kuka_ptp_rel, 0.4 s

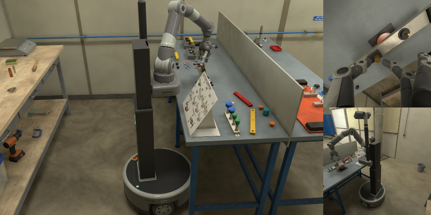R joints -60 27 -22 100 -7 67 150, 455 364 206, -2 -2 -100, -71 -70 3, 28, tips 0 -27 175, 30 113 167, 0 24 178, -30 111 168. Torso joints 808. Base. Camera -217 -1758 1078, 12 85 -51, 99 -15 -1

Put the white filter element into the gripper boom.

PTP_REL {A1 8.38, A2 1.53, A3 1.11, A4 -0.82, A5 0.12, A6 -1.59, A7 -15.90}
GRIP(29.5)
SET_index({index_x 0.0, index_y 5.6, index_z -4.5})
SET_middle({middle_x 0.0, middle_y 1.1, middle_z 0.1})
SET_ring({ring_x 0.0, ring_y 9.2, ring_z -8.0})
